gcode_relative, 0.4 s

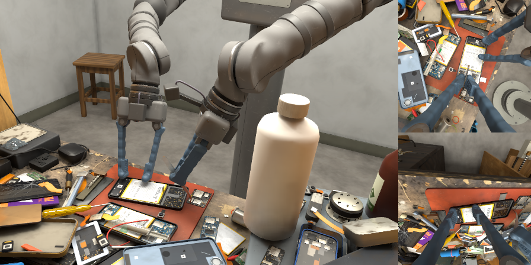R 727 19 32, 39 17 -91, -41 91 0, 36. L 724 136 74, 22 -35 -91, -88 -47 -3, 1. Camera 1162 446 455, -75 -47 -47, -55 83 6

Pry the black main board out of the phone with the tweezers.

T1 G91 G1 X0.0 Y0.0 Z0.0 A0.0 B0.0 C0.0 S36.0
T2 G91 G1 X0.6 Y0.1 Z7.3 A0.0 B0.0 C0.0 S0.3
